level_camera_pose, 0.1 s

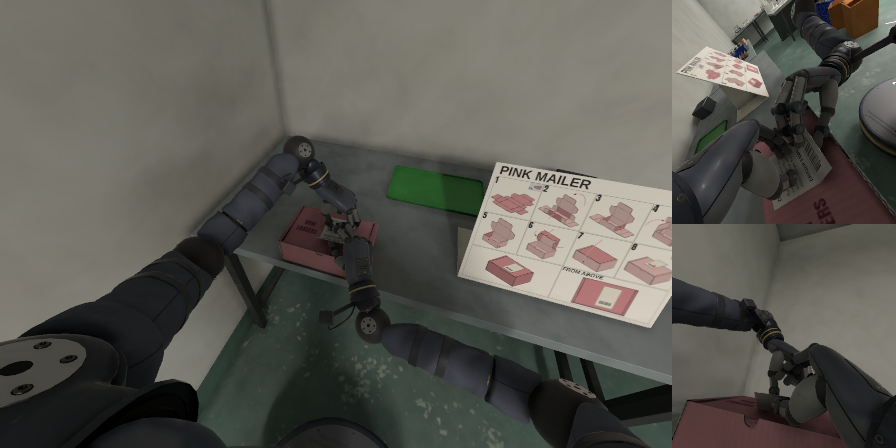R -7 474 417, -47 27 84, 21 -89 41, 24, tips 13 25 124, 23 64 125, 6 64 125, -10 40 61, -21 39 56. L 8 498 467, -1 100 -4, -94 1 33, 22, tips 16 -30 123, 23 -66 125, 7 -67 124, -9 -41 60, -21 -40 54. Base. Head 19 46. Camera 591, 0 72 70, 100 0 0
R498618354453527584521411541024t500500500i500500500m500500500r500500500l500500500 L502625367499600496406501533022t500500500i500500500m500500500r500500500l500500500 B500500500 E500500

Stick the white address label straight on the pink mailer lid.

R498618354453527584521411541036t505494499i500507500m500507500r500500503l500500502 L501626367498600495406500533027t499504501i501498501m500498501r499500501l500500502
